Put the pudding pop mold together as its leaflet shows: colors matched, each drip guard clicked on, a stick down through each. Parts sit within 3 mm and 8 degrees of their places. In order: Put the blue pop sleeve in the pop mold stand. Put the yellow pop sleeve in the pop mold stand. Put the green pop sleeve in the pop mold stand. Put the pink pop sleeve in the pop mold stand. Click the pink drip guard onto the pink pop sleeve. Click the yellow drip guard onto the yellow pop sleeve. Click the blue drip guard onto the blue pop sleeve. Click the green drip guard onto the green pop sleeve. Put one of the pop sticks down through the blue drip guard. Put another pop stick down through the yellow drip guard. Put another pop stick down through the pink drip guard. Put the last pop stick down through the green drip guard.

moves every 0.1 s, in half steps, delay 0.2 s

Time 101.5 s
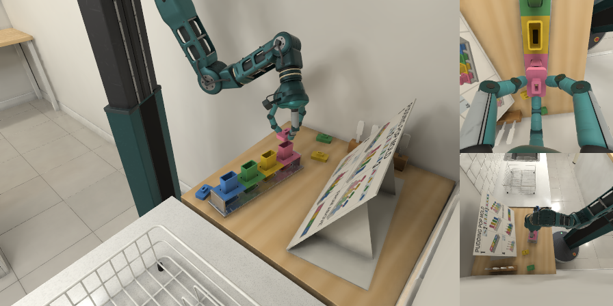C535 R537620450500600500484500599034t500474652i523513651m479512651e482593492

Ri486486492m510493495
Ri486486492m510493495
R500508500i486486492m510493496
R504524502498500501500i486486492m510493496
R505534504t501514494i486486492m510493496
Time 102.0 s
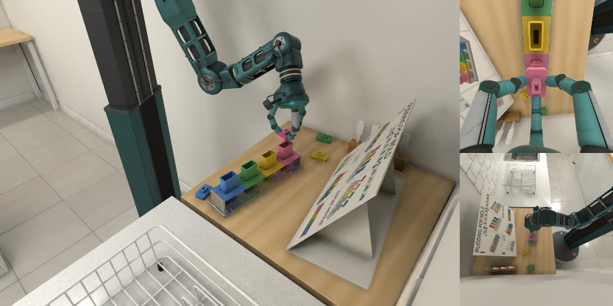C535 R537620450500600500484500599034t500474652i523513651m479512651e482593493

R502532503498500501500i486486492m510493495
R500522500i486486492m510493495
R500516500i486486492m510493496
R500514500i486485492m510493496
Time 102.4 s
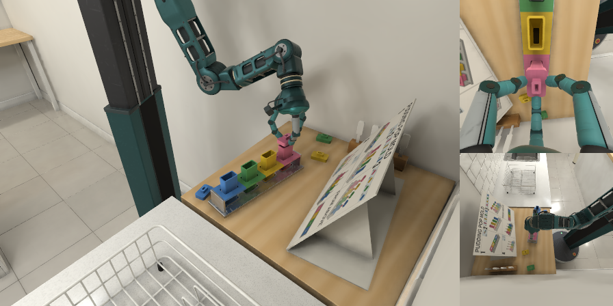C535 R538627450499600499484501599034t500474651i523513651m479512651e480594494

R500514500i486485492m510493496
R500510500i486485492m510493496
R500504500i486485492m510493496
Ri486485492m510493496
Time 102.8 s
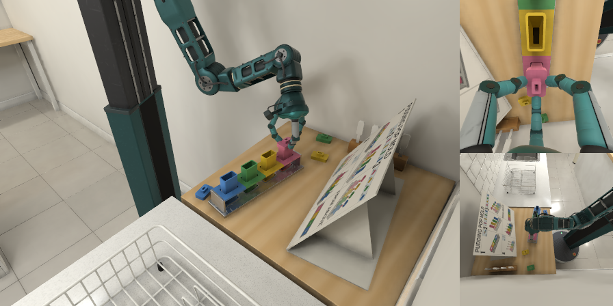C535 R538630450499600499485501599034t500474651i523513651m479512651e479595494

Ri486485492m510493496
Ri486485491m510493495
R500506500t501520491i479481486m518488490
R500512500t501522489i476479484m521486488
R500518500t501523489i476479484m520487489
R498522501i476479484m520487489
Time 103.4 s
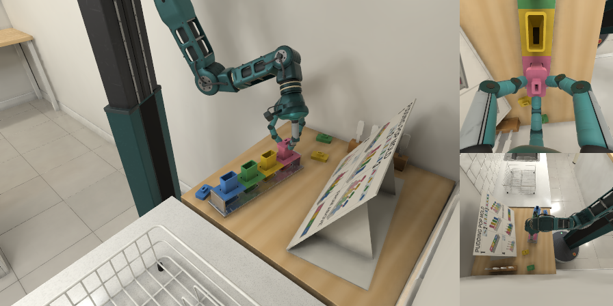C535 R538630450499600499485501599033t500474651i522513651m479512651e479595494

R498526501t501522489i476479484m519487489
R498526501t501521490i477479485m519488490
R499526498m523487486
hold
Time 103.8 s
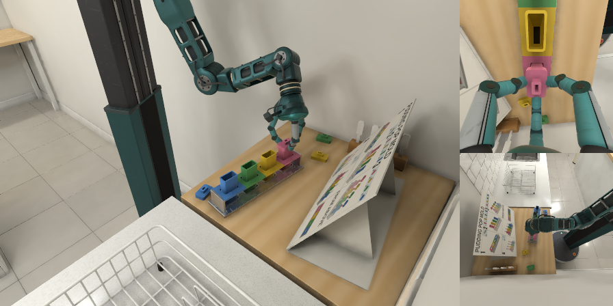C535 R538631450500600498484502599032t500475651i522513651m480511650e479595495

R498524501
hold
hold
R496508498
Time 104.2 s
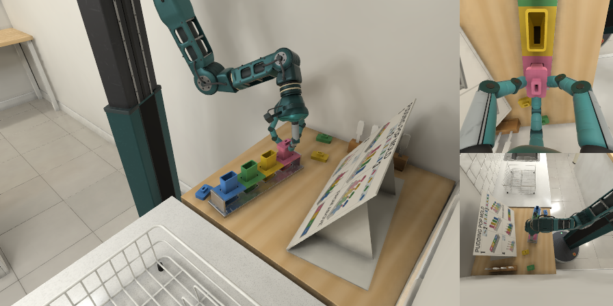C535 R538631450500600498485502599031t500475651i522513650m482511649e479595495

R497496499t500516493i480488490m516491492
R499496498t500505498i493496497m506497498
Rt500499500i500500499m499500500
Rt500499500i501500500
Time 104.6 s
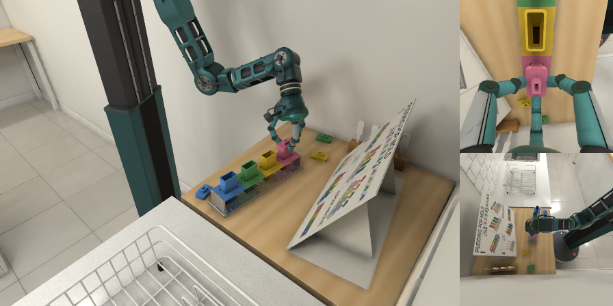C535 R538631450499600499484501599032t500474651i522513651m482511649e479595495

Rt500499500i501500500m499501500
Rt500499500i501501500m499501500
Rt500496500i504502500m495503501
Rt500493500i505503500m492505502
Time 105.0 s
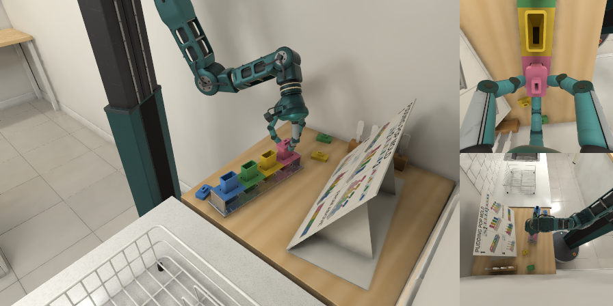C535 R538631450499600499485501599037t500472651i525514651m480512649e479595494

Rt500494501i505503501
Rt500497501m494503502
R500496500t500497501i504502501m494503502
R504472502498498501500t500492500i508504500m491505501
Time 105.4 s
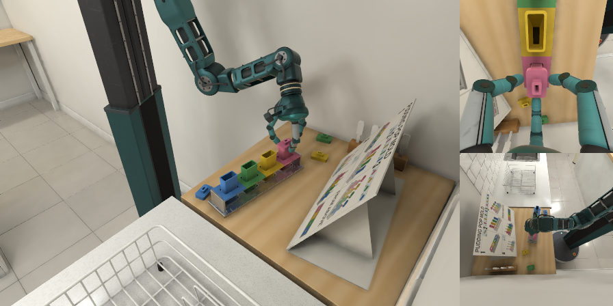C535 R538631450499600499485501599050t500465652i530517652m473516651e479595494

R515450504500494500500i507504500
R543444514500486500500
R569456523502480499500t500498500
R582480529503476501500m499501500
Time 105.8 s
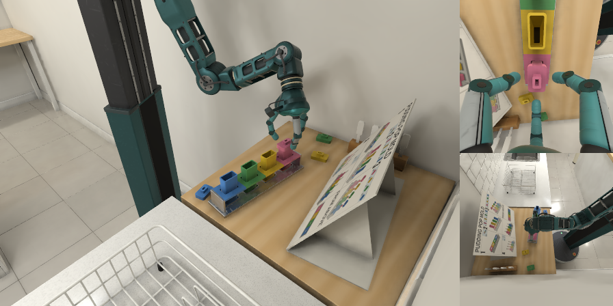C535 R540624451499600499482501598067t500458652i536521652m464521652e483593493

R581506527502476499500
R567542524500476500500
R552570520502478499500
R542582515502478499500
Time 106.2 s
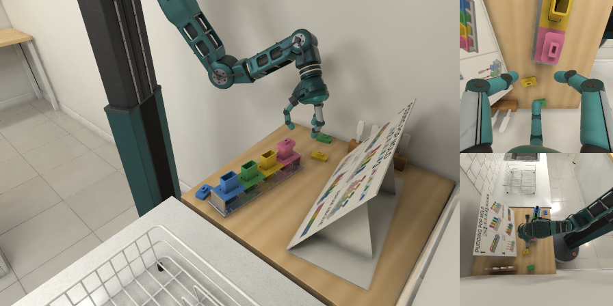C535 R556622456499600499466500594069t500457652i537522652m463521652e492588494

R537576511501480497500
R528560510501484497500
R520544508501490497500
R511524505501494497500
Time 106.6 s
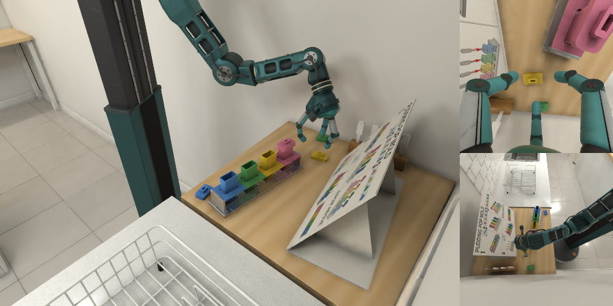C535 R564637459499600500452499588069t500457652i537522652m463521652e494587494

R504510502
hold
hold
R499520498
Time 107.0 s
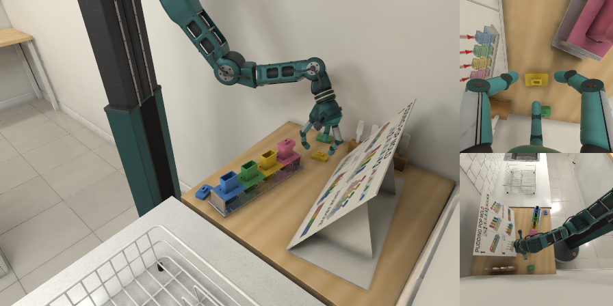C535 R567641460500600500449500586069t500457652i537522652m463521652e495586494

R499540498
R500548500
R500540500
R500530500
